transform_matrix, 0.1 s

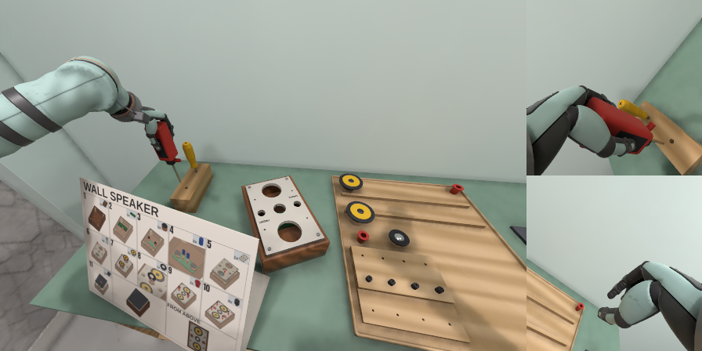R 520 -473 315, 34 -6 -94, 92 -18 34, 9, tips 13 24 104, 13 55 106, 5 37 62. L 605 362 258, 1 7 -100, -100 7 -1, 36, tips 13 -14 105, 18 -63 106, 4 -62 104. Base. Head 9 29. Camera 207 14 522, 73 13 -67, 15 -99 -4
right matrix: 0.195 0.922 0.336 0.520 0.981 -0.184 -0.064 -0.473 0.003 0.342 -0.940 0.315; gripper: 0.009; thumb: 0.013 0.024 0.104; index: 0.013 0.055 0.106; middle: 0.005 0.037 0.062
left matrix: -0.067 -0.998 0.013 0.605 -0.995 0.067 0.072 0.362 -0.073 -0.008 -0.997 0.258; gripper: 0.036; thumb: 0.013 -0.014 0.105; index: 0.018 -0.063 0.106; middle: 0.004 -0.062 0.104
base: 0.000 0.000 0.000
head: 0.152 0.500

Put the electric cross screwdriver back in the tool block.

right matrix: 0.194 0.921 0.336 0.519 0.981 -0.184 -0.063 -0.474 0.004 0.342 -0.940 0.315; thumb: 0.012 0.023 0.105
left matrix: -0.067 -0.998 -0.002 0.607 -0.997 0.067 0.049 0.357 -0.048 0.005 -0.999 0.250; gripper: 0.021; thumb: 0.016 -0.042 0.097; index: 0.018 -0.047 0.102; middle: 0.004 -0.050 0.100
